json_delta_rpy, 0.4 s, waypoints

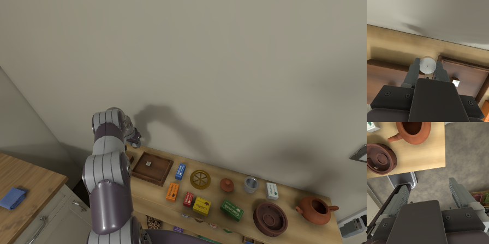R 314 -476 234, 0 0 -100, 0 -100 0, 94. L 540 466 91, 22 5 -97, -1 -100 -5, 36. Base. Camera 21 24 868, 69 21 -69, 29 -96 0

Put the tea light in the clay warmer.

{"right": {"position": {"x": 0.1, "y": -0.5, "z": 0.2}}, "left": {"position": {"x": -32.4, "y": -145.9, "z": 17.7}, "rotation": {"roll": 0.3, "pitch": 0.4, "yaw": 0.2}, "grip": 0.28}, "base": {"forward": 0.0, "left": 0.2, "turn_left": 0.0}}
